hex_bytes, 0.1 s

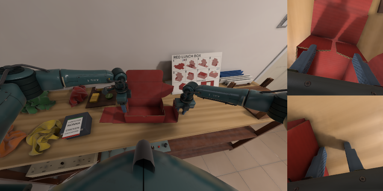R 242 527 383, -1 100 0, 100 1 1, 36. L -112 448 382, 1 100 0, -3 0 100, 72. Base. Head 0 44. Camera 1340, 0 69 72, 100 0 0

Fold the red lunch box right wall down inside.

8037F87FE800800800AC3800800800800800800563800800800800800
